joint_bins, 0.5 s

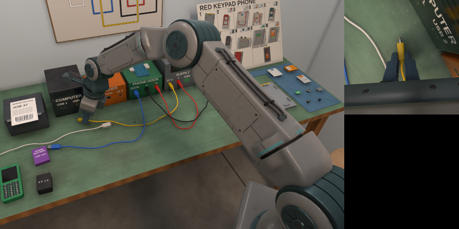R joints 33 65 20 66 -7 37 -41, 730 -224 23, 31 12 -94, 33 -94 -1, 10. Torso joints 546. Base. Camera 216 328 718, 25 -69 -68, -92 -39 5

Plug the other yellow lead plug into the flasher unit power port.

117 83 102 185 142 101 189 0 128 128 128 128
